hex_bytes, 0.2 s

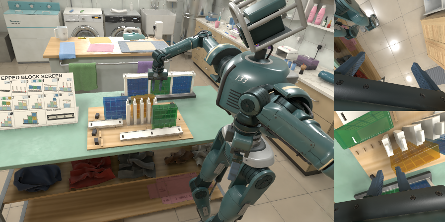R -14 636 1254, -1 99 10, -99 0 -11, 30. L 235 482 506, 0 100 1, -35 1 -94, 110. Base. Camera 855, 4 53 85, 100 -7 0

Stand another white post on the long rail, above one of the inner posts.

95B84186B7DA7B36C7BAE800800800800800800000800800800
